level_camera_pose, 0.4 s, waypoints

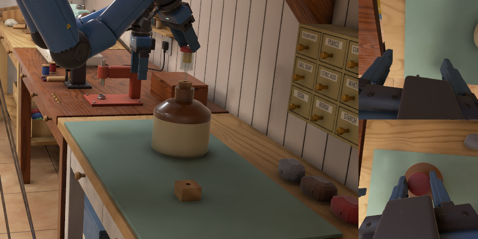R 49 262 1688, 46 82 34, 60 0 -80, 44. L -100 402 1918, 0 100 0, 29 0 -96, 94. Base. Camera 586, 2 28 96, 100 -8 0
R512565672546582534560500420044 L475600730500600500529500404094 B500500500

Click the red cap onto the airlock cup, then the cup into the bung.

R512570672546582534560500420034 L475600729500600500529500404094
